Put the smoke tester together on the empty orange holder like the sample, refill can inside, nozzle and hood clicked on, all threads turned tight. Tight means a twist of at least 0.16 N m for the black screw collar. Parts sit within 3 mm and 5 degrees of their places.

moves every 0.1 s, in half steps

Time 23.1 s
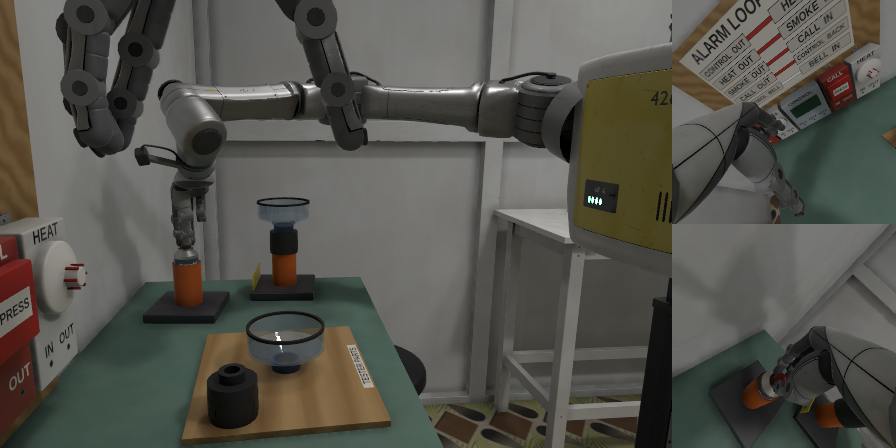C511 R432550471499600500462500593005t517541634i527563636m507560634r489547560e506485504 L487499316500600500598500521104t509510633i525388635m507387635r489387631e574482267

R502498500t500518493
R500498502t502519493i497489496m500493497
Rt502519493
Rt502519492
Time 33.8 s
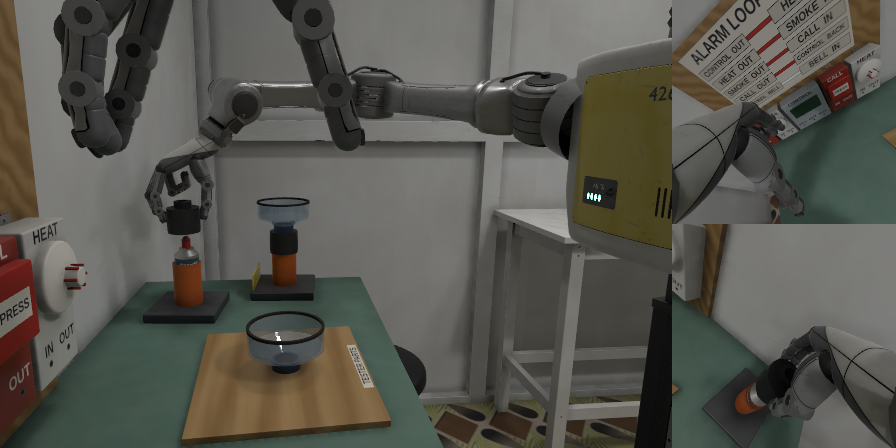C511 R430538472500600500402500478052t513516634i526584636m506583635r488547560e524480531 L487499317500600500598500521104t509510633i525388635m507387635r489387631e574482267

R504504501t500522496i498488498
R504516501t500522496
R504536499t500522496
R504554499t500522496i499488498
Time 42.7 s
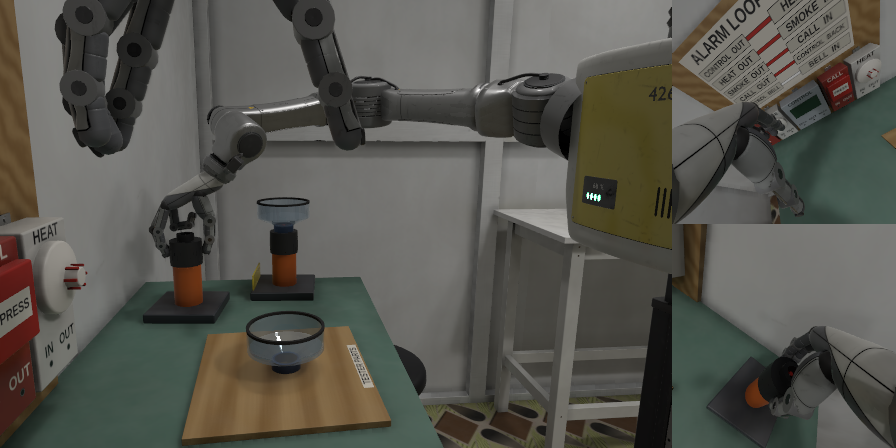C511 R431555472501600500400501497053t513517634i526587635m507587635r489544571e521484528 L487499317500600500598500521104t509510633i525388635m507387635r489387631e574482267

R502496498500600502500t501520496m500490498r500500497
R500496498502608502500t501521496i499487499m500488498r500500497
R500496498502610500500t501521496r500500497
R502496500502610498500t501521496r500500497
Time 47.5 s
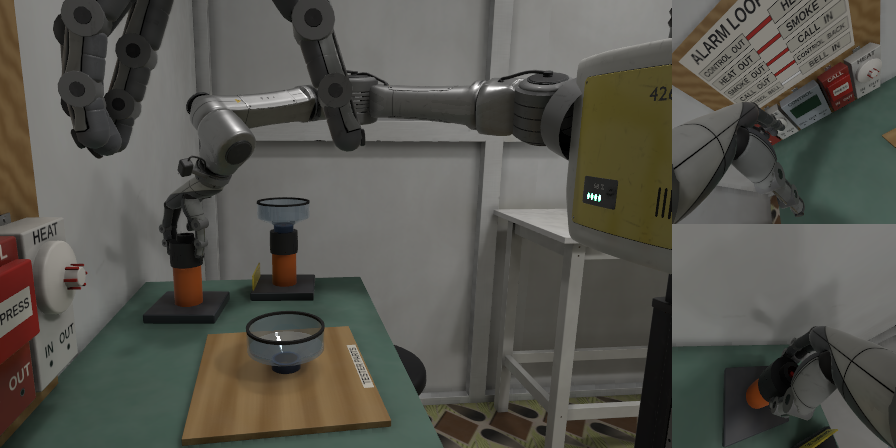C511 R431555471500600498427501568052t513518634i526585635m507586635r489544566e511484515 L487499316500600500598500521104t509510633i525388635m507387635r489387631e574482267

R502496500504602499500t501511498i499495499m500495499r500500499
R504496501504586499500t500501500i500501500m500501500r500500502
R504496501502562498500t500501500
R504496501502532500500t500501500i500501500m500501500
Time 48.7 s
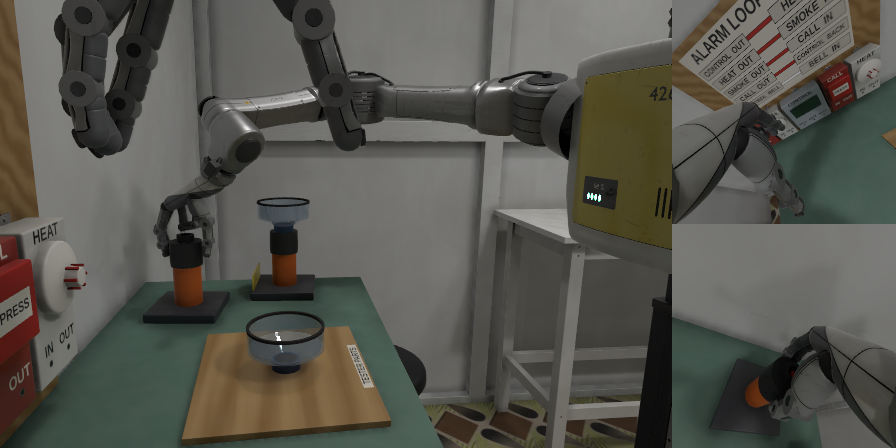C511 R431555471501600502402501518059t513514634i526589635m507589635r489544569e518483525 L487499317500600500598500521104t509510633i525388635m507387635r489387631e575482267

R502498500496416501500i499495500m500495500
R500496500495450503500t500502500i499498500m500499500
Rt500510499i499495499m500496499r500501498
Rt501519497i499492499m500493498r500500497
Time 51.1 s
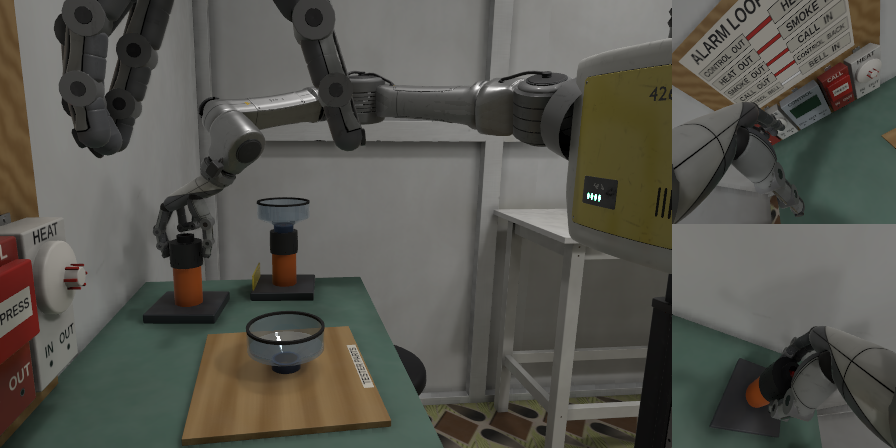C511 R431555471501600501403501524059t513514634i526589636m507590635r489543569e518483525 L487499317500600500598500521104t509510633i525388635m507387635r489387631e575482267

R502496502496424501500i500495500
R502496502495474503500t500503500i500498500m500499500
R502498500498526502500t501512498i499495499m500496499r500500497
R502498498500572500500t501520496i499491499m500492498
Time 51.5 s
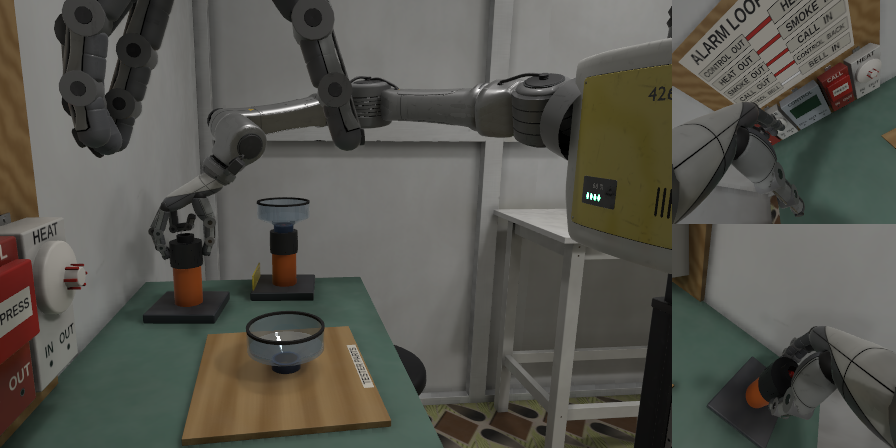C511 R431555471501600500400501493054t513517634i526587636m507588635r489544571e521484529 L487499317500600500598500521104t509510633i525388635m507387635r489387631e574482267

R502498498500600500500t501521496i499490499m500491498r500500497
R500496498502610502500t501521496i499487499m500489498r500500497
R500496500502612500500t501521496m499488498r500500497
R500496500502612500500t502521496r500500497
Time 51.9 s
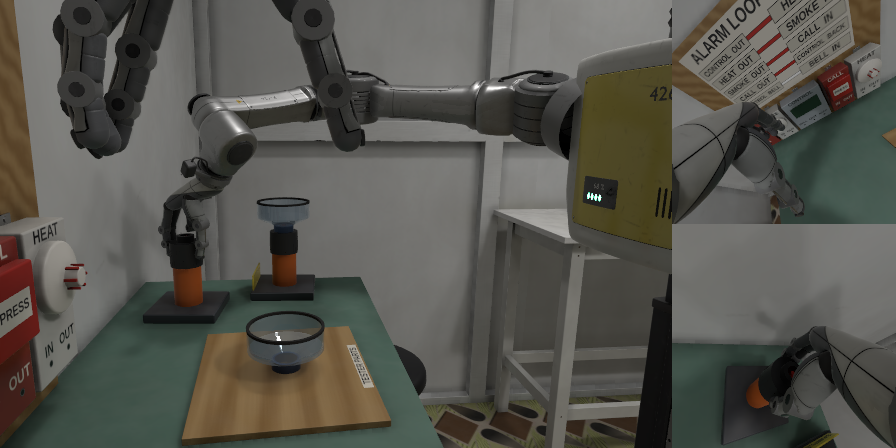C511 R431555471500600499418501557052t513518634i526586636m507587635r489544567e512483516 L487499316500600500598500521104t509510633i525388635m507387635r489387631e574482267

R502496500504604499500t501513498i499493499m500494499r500500499
R504496501504590499500t500503500i500499500m501500500r500500501
R504496501502566498500t500501500i500501500m501501500r500500502
R504496501502538500500t500501500i500502500m500502500
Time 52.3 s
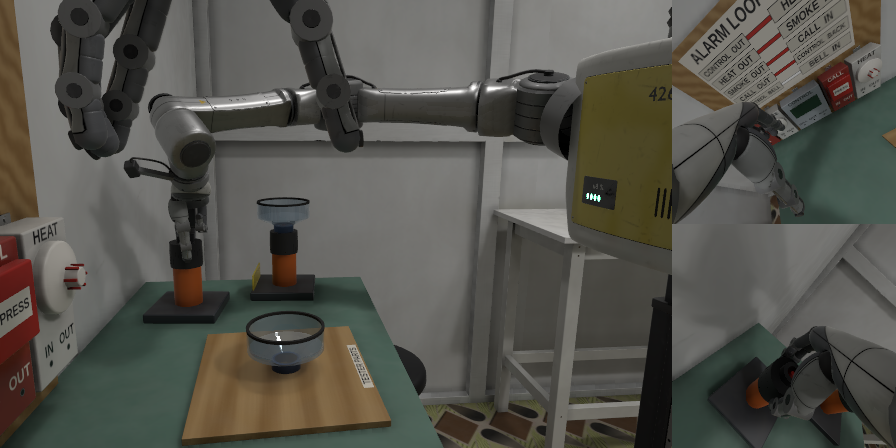C511 R431555471500600499480501598054t513516634i527586636m507587635r489544566e504487499 L486499316500600500598500521104t509510633i525388635m507387635r489387631e574482267

R504496501502498500500t500501500
R504498503500444500500t500500499i500502500m500502500
R504498503500406500500t500498500i500503500m500503500
R504498503500392500500t500498500m500502500
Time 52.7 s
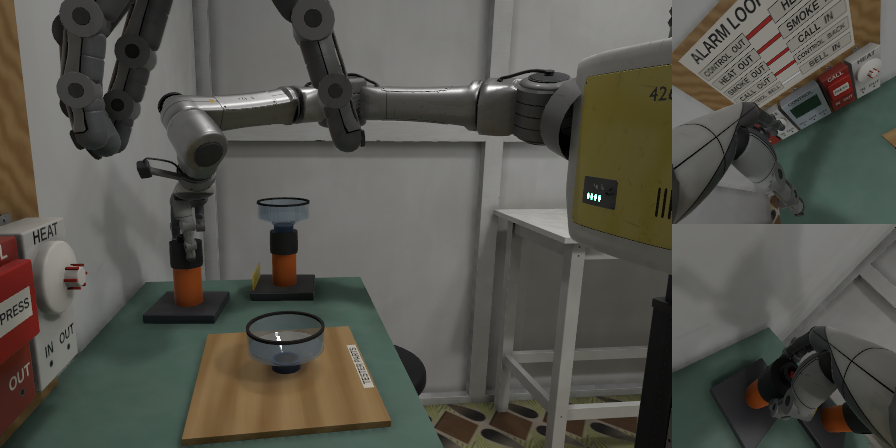C511 R431555471500600500450500587058t513515634i527589636m507590635r489544567e507484507 L487499316500600500598500521104t509510633i525388635m507387635r489387631e575482266

R504498501500388500500i500501500m500500499
R504500501498388500500t500498500i499499500m500499500r500500502
R504500501498390500500t500503500i499497500m500497500r500500505
R504498501496396499500t501505500i499495499m500496500
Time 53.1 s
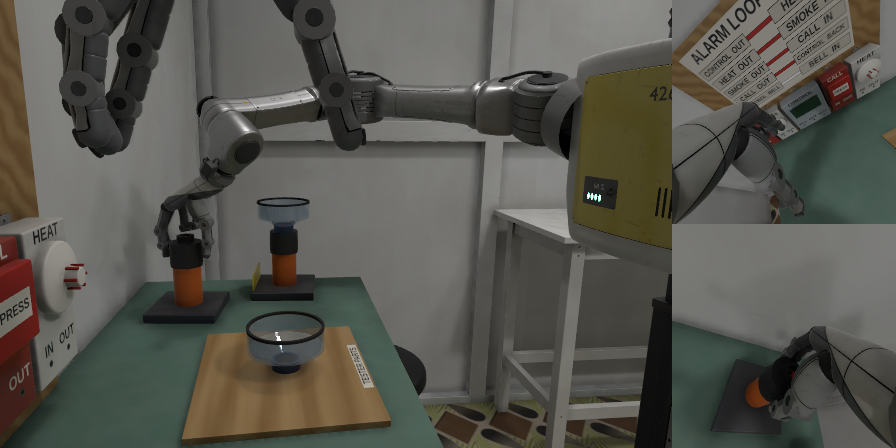C511 R431555471501600501405501532060t512513634i526590636m507590635r489544568e518483524 L487499317500600500598500521104t509510633i525388635m507387635r489387631e575482267

R502496500496408501500i500495500m500495500r500500502
R500496502495444503500t500501500i500499500m500499500
Rt500508499i499496500m500496499r500500498
R502498498498496502500t501518497i499493499m499493498r500500497
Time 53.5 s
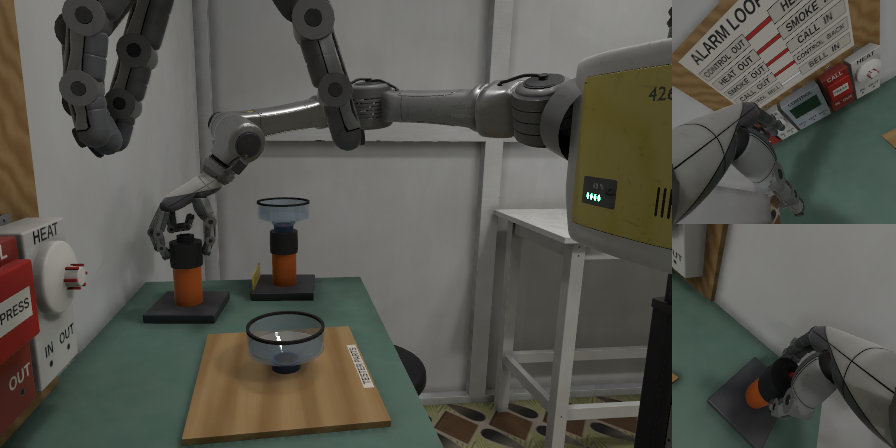C511 R431555471500600500402500479055t513516634i526587636m507587635r489544571e522485530 L487499317500600500598500521104t509510633i525388635m507387635r489387631e574482267

R502498498t501522496i499491499m499491498r500500497
Rt501521497r500500497
R502498500500506500500t501522496i499489499m500490498r500500497
R502498498500538500500t501522496r500500497
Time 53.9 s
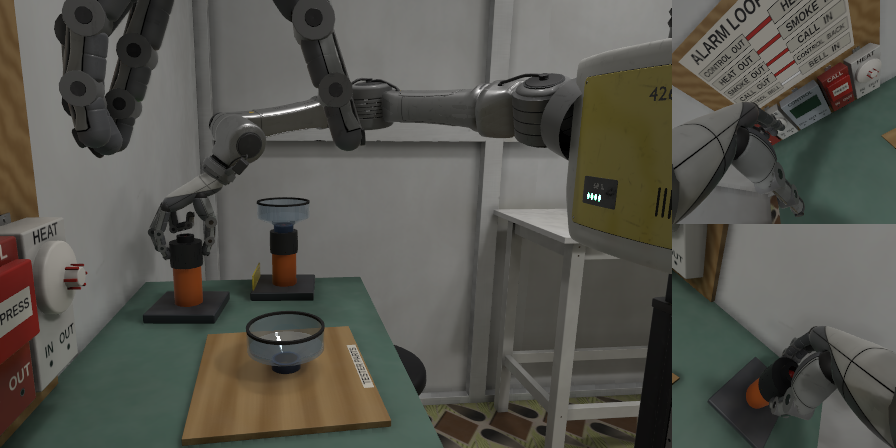C511 R431555471500600500402500480052t513518634i526586635m506586635r489544567e522485530 L487499317500600500598500521104t509510633i525388635m507387635r489387631e574482267

R502498498500572500500t501522496r500500497
R502498500500594500500t501522496r500501497
R502498500502606500500t501522496r500501497
R502498500504610501500t501521496r500501497
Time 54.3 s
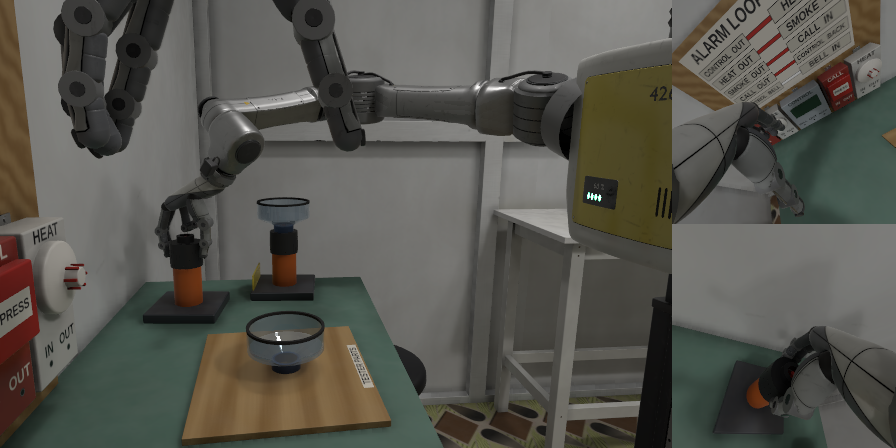C511 R431555471500600498410501543052t513518634i526586635m507587635r489545563e516483521 L487499316500600500598500521104t509510633i525388635m507387635r489387631e574482267

R502498500504610501500t501520496
R502498500502608498500t500510499i499495500m500495500r500501500
R504498503502606498500t500501500i500501500m500501500r500500502
R504498501502580498500t500499500
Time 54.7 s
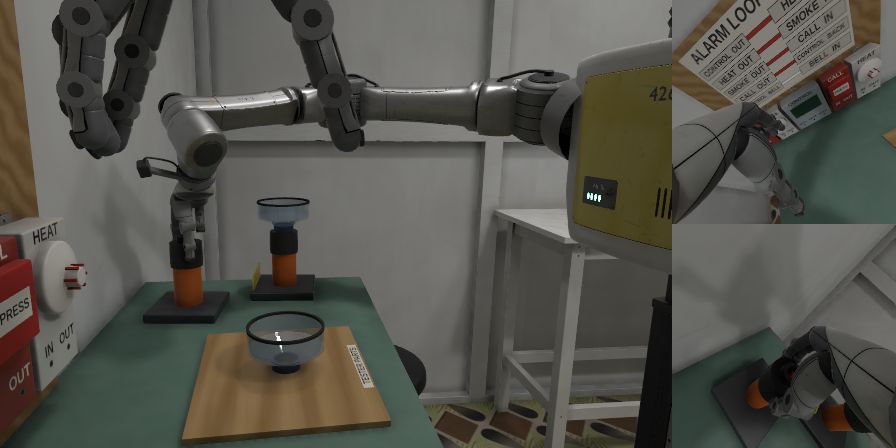C511 R431555471499600499469501595054t513517634i526586636m507587635r489545562e505486502 L487499316500600500598500521104t509510633i525388635m507387635r489387631e574482267

R506498501502540498500i500501500m500501500r500499501
R504498501502484500500i500501500m500501500
R504498503502430500500t500499500i500502500m500502500
R504498503500398500500t500498500i500503500m500503500
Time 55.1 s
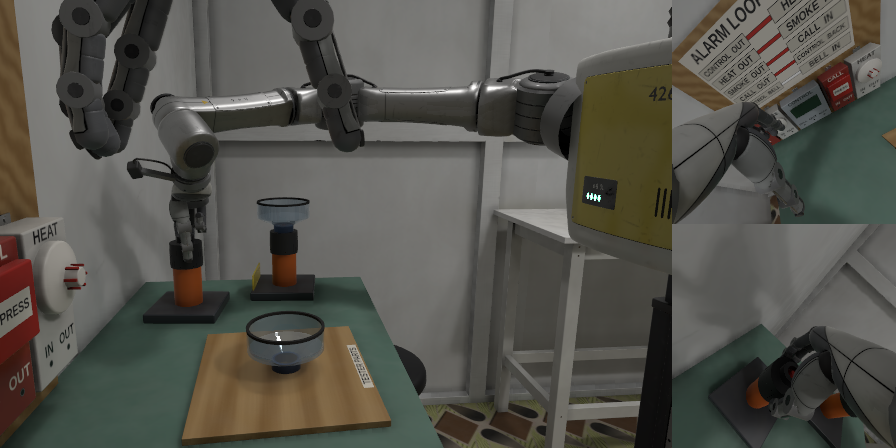C511 R431556471500600500472500596056t513516634i526588636m507588635r489545563e506485503 L487499316500600500598500521104t509510633i525388635m507387635r489387631e575482267

R504498503500390500500i500502500m500502500
R504498501500388500500t500498500i499500500m500500499r500500501
R504498501498388500500t500501500m500500501r500499507
R502498500496394499500t501504500i500496500m500497501r500499508
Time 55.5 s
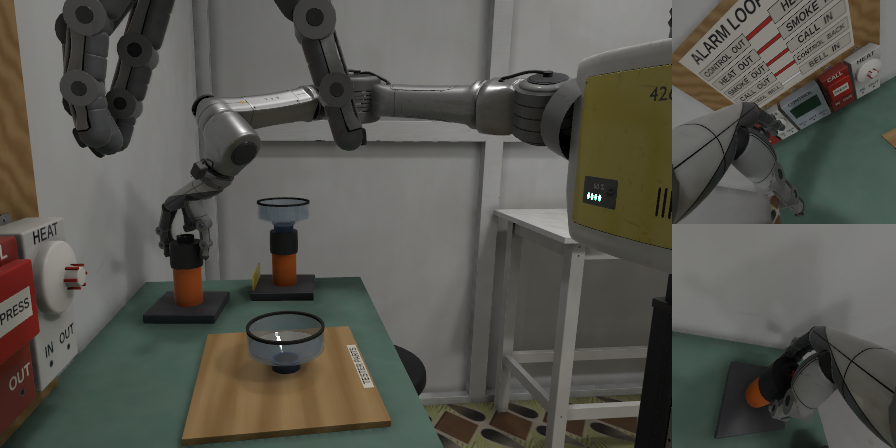C511 R431556471501600501406500535060t513514634i525590636m507590635r489544565e516482522 L487499317500600500598500521104t509510633i525388635m507387635r489387631e574482267

R504498501496402499500t501505500i500495500m500496501
R502496500496422501500m500495500
R502496502495470503500t500504500i500498500m500497499
R502498500498520502500t501512498i500494499m500494498r500500498
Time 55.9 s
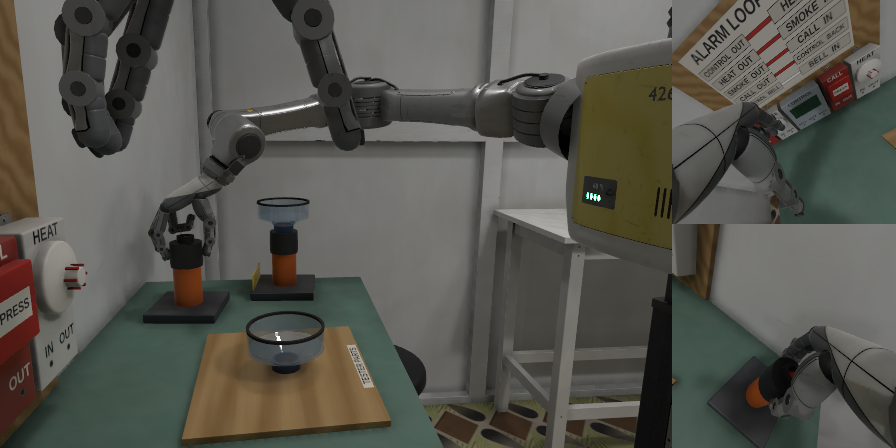C511 R431556471501600500401501484055t513517634i526587636m507587636r489543571e522485529 L487499317500600500598500521104t509510633i525388635m507387635r489387631e574482267

R502498498500564500500t501521497i499491499m500491498r500500497
R502498498500594502500t501521496i499490499m500490498r500500497
R500496498502608502500t501521496i498488499m500488498r500500497
R500496500502610500500t501521496r500500497
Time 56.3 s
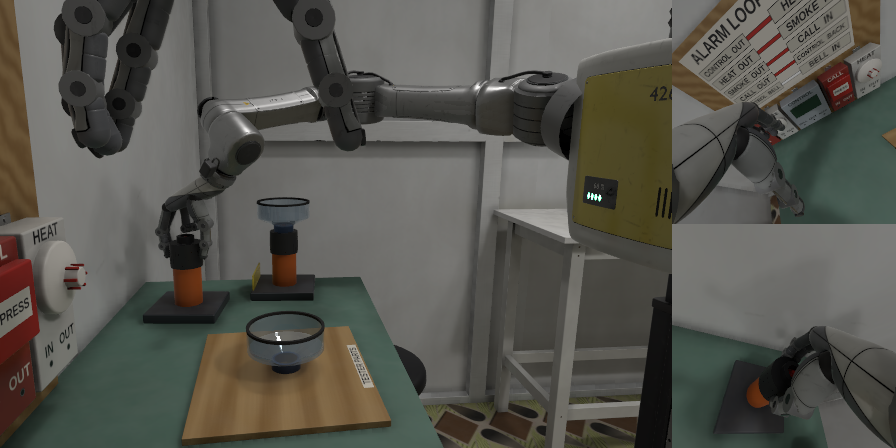C511 R431556471500600499411501545052t513519634i526586636m507587635r489544567e515483520 L487499316500600500598500521104t509510633i525388635m507387635r489387631e574482267

R500496500502610500500t501521496r500500497
R502496500504608501500t501516498i499492499m500492499
R504496501504594499500t500505500i500498500m500498500r500500501
R504496501502572498500t500501500i500501500m500501500r500500502
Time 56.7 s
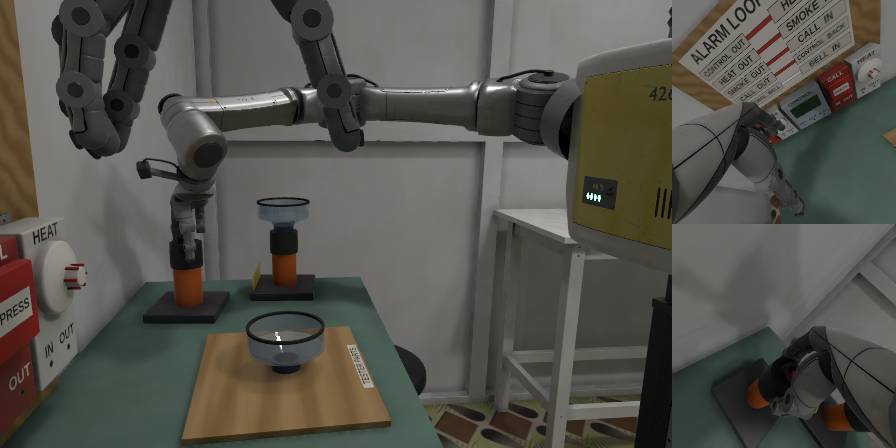C511 R431556471500600499467501595053t513517634i526586636m507586636r489544565e505486503 L487499316500600500598500521104t509510633i525388635m507387635r489387631e574482267

R504496501502542498500t500501500i500502500m500501500
R506498501502508500500t500500499m500501500
R504498503500456500500i500501500m500501500
R502498502500410500500t500498500i500503500m500503500
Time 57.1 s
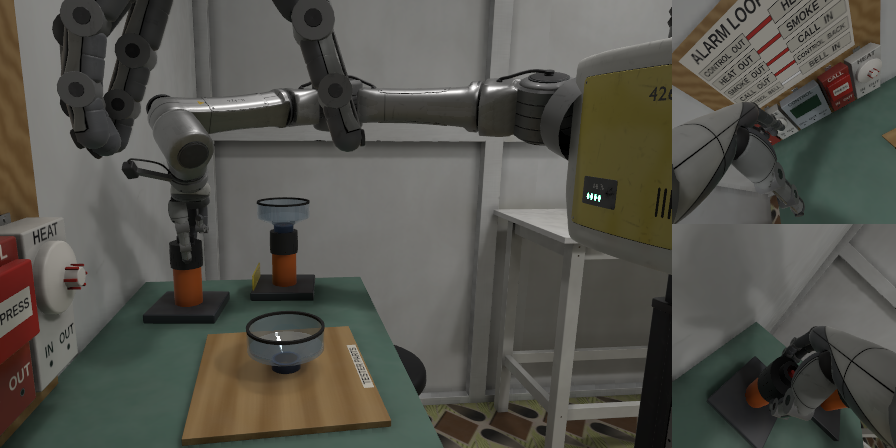C511 R431556471500600500472500596056t513516634i526588636m507588636r489544567e505486501 L487499316500600500598500521104t509510633i525388635m507387635r489387631e575482267

R504498503500392500500
R504498503500390500500i500501500m500501500
R504498501498388500500t500498500m500499500r500500502
R504500499498390500500t500502500i499498500m500498500r500500505
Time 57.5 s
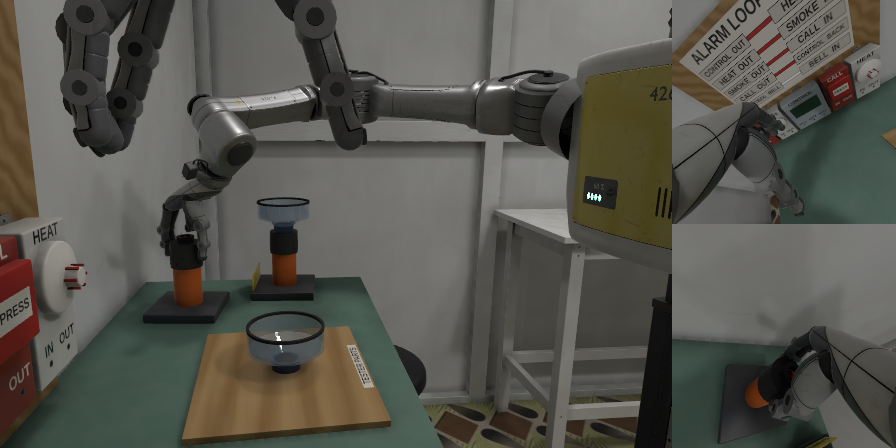C511 R431556471501600501411501545060t513514634i526590636m507590636r489544567e514483519 L487499317500600500598500521104t509510633i525388635m507387635r489387631e575482267

R504500501496396501500t501505500i499495500m500495500
R502496500496404501500m500495500
R500494502495436503500t500501500i500500499m500499500
R500496500495474503500t500506499i500497499m500496498r500500499
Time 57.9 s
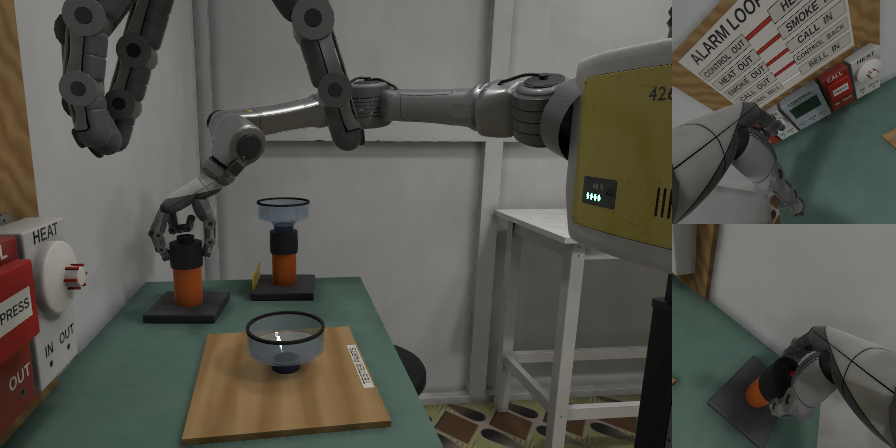C511 R431556471501600501402501481055t513516634i525587636m507588636r489544571e522485529 L487499317500600500598500521104t509510633i525388635m507387635r489387631e574482267

R502496498498494502500t501516498i500494500m500493498r500500497
Rt501522496i499491500m500491498
Rt501521496r500500497
R502498498500526500500t502523496i499489499m500489498r500500497
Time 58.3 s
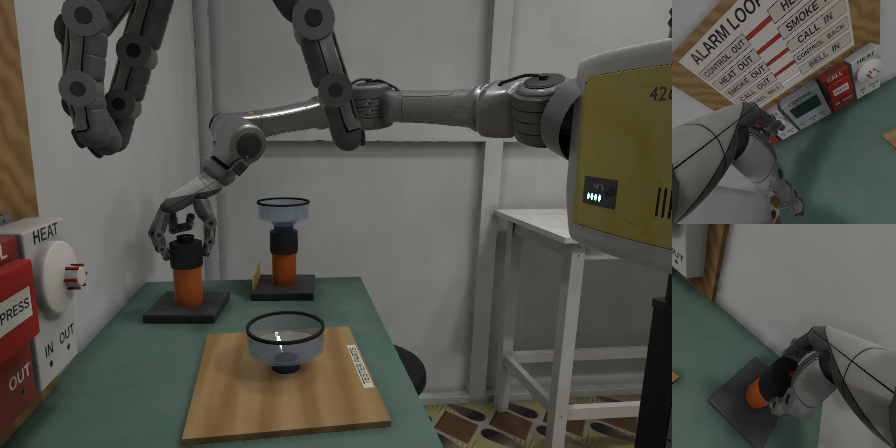C511 R431556472500600500402500478052t513518634i525586636m507587635r489544568e523486530 L487499317500600500598500521104t509510633i525388635m507387635r489387631e574482267

R502498498500564500500t501522496r500500497
R502498498500590500500t501522496r500500497
R500498498502602500500t501522496r500501497
R500496500502608500500t501522496r500501497
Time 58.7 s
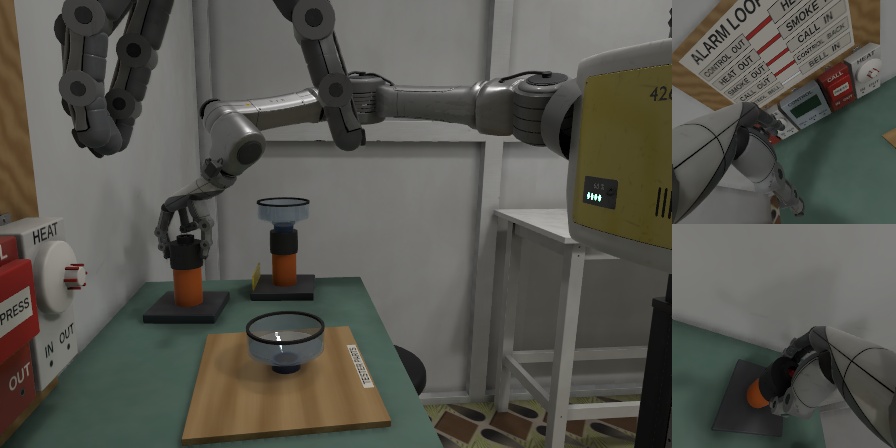C511 R431556471500600499407501537052t513518634i526586636m507587635r489544564e516483522 L487499316500600500598500521104t509510633i525388635m507387635r489387631e574482267

R500496500502612500500t501522496r500501497
R502498500504610499500t501514498i499494499m500493499r500500499
R502498500504606499500t500503500i500499500m500499500r500499501
R504498501502590498500t500500499i500501500m500501500r500499502
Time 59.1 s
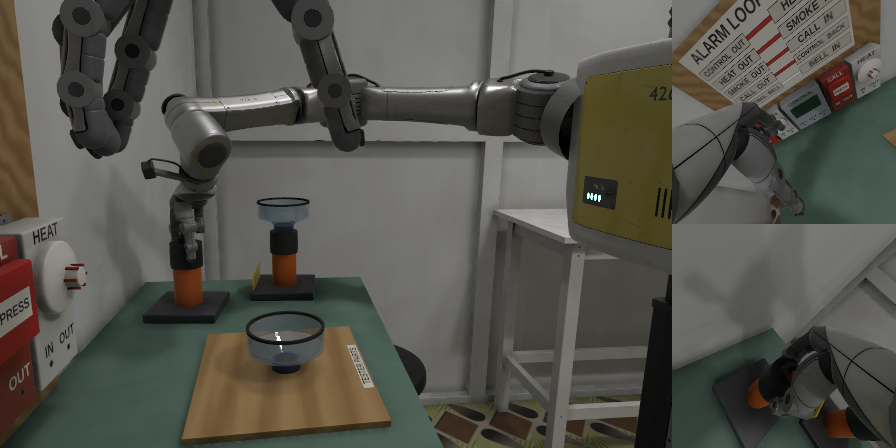C511 R431556471499600499455501589053t513517634i526586636m507586635r489545562e506486504 L487499316500600500598500521104t509510633i525388635m507387635r489387631e574482267

R504496501502552498500t500500499i500501500m500501500
R504498501502502498500i500501500m500501500
R504498503502446500500t500500501i500502500m500501500
R504498503500406500500t500498501i500504500m500504500
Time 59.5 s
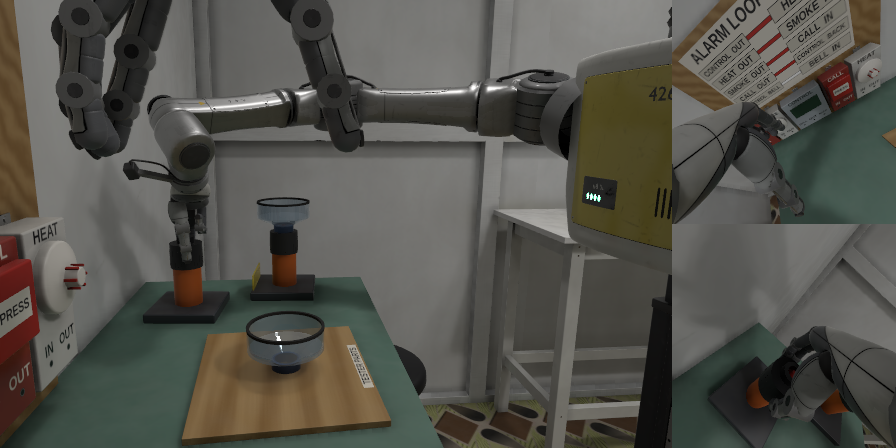C511 R431556471500600500476500597056t513516633i526588636m507588635r489544564e505486502 L487499316500600500598500521104t509510633i525388635m507387635r489387631e575482267

R506496503500392500500i500503500
R504498503498390500500i500501500m500501500
R502500500498388500500t500498500i500499500m500498500r500500504
R502498500498392500500t500503500i499498500m499497500r500500508
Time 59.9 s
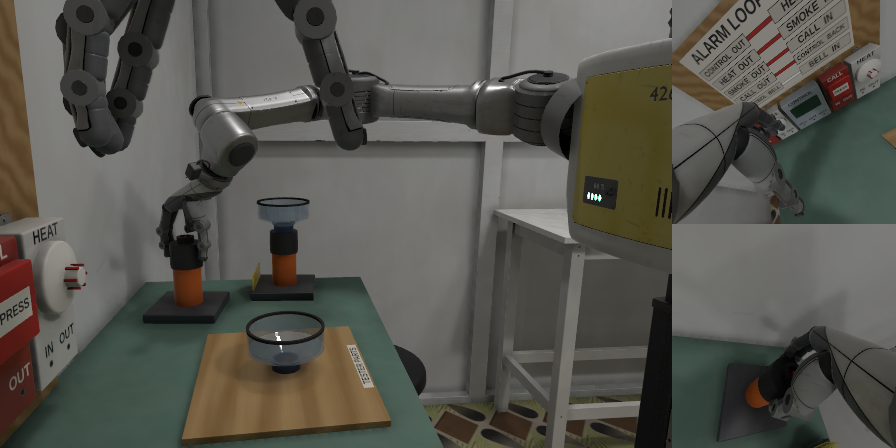C511 R431556471501600501409500541061t512514634i526590636m507590635r489544565e515483520 L487499317500600500598500521104t509510633i525388635m507387635r489387631e575482267

R504498501498400500500t501505500i499495500m499495500
R504496501496410501500t501504500m500495500
R502496502495454503500t501503500i500495500m500499500
R502498502495506503500t500506499i500497500m500496499r500500499
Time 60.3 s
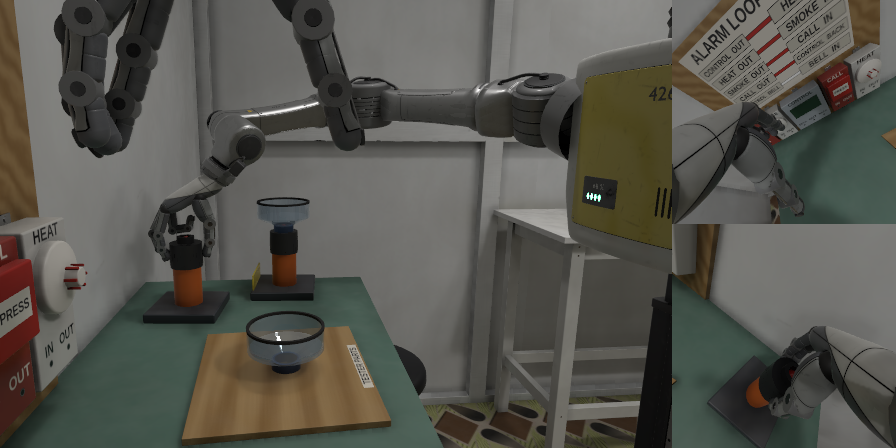C511 R431556471500600501401501483055t513516634i526587636m507588636r489544571e522485529 L487499317500600500598500521104t509510633i525388635m507387635r489387631e575482267

R502498498498556500500t501515497i499494499m500493498r500500497
R502498498500592500500t502523496i499490499m500489498
R500496500502608502500t501521496r500500497
R500496500502610500500t501521496i499488499m500488498r500500497
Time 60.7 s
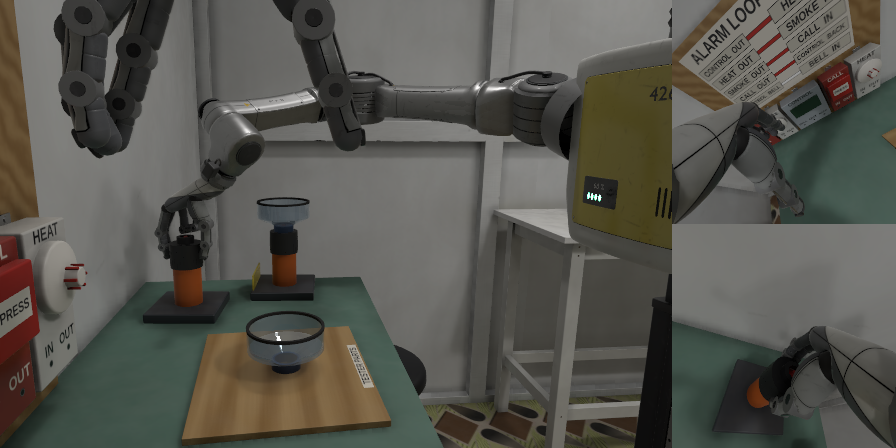C511 R431556471500600499409501541052t513518634i526586636m507587635r489544568e516483521 L487499316500600500598500521104t509510633i525388635m507387635r489387631e574482267

R502496500502612500500t501522496r500500497
R502496502502610500500t501518497i499491499m500491498
R502496500504596499500t500507499i499497499m500497499r500500501
R504496501504578499500t500501500i500501500m500501500r500500502
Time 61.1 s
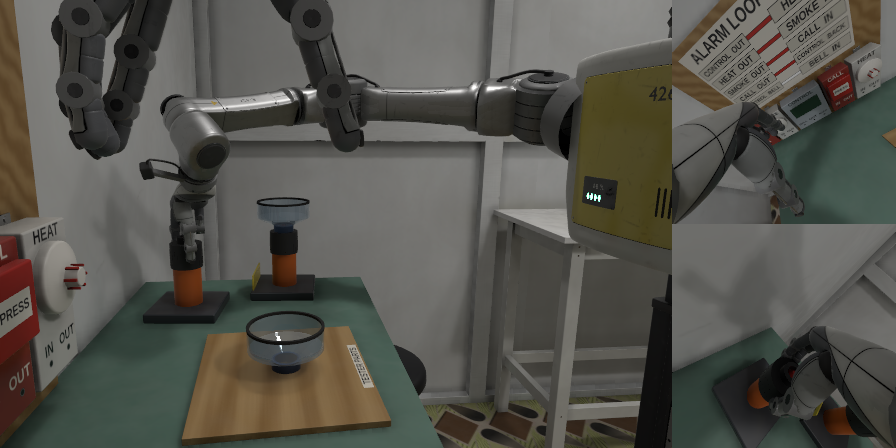C511 R431556471499600499464501593053t513517634i527585636m507586635r489544566e506486503 L487499316500600500598500521104t509510633i525388635m507387635r489387631e574482267

R506496501502548498500t500500499
Rt500500499i500501500m500501500
R504498503500466500500t500499500i500501500m500501500
R502498502500418500500t500498500i500503500m500503500
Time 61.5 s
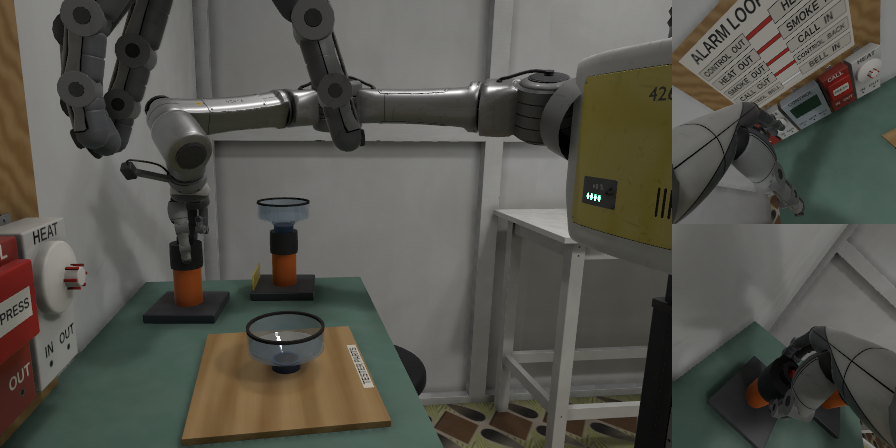C511 R431556471500600500475500597056t513515633i527588636m507588635r489544567e504486500 L487499316500600500598500521104t509510633i525388635m507387635r489387631e575482267

R504498503500394500500i500503500
R504498501500388500500t500499500i500501500m500501500
R504498501498388500500t500499500i499500500r500500502
R504498501498390500500t500502501i499499500m500498500r500500504
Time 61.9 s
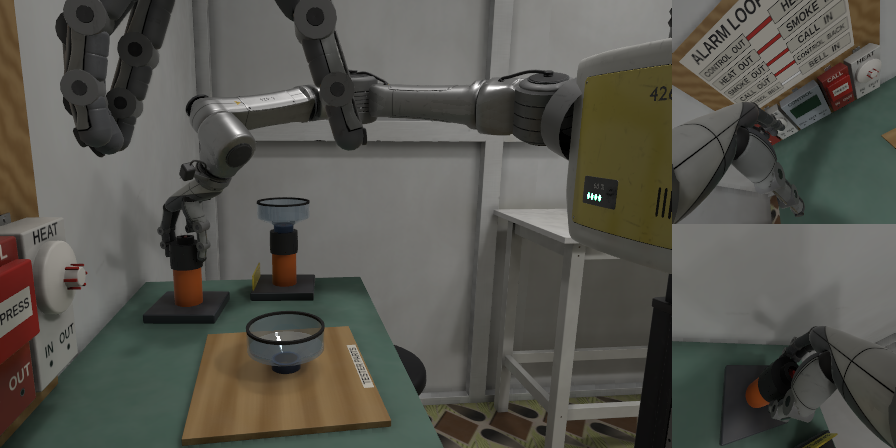C511 R431556471501600501412500548060t513513634i526590636m507590635r489544568e514483519 L487499317500600500598500521104t509510633i525388635m507387635r489387631e575482267

R504500501498396500500t501505501i499495500m500495500
R502498500496402501500t501505500m500495500
R500496500495426503500i500500499m499500500
R502496500495466503500t500507499i500497499m500497499r500500499
